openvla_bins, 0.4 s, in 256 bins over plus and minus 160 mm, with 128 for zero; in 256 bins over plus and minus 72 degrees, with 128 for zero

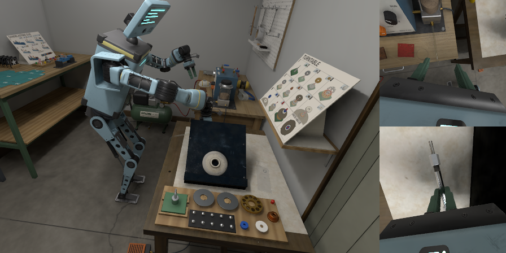R 115 45 1292, 10 92 37, 9 37 -93, 12. L 31 -399 1616, 35 89 28, -43 42 -80, 62. Base. Camera 756, 8 -86 -51

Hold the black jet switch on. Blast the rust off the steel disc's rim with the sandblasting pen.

128 129 128 129 129 128 16 125 127 124 130 129 131 150 128 128 128
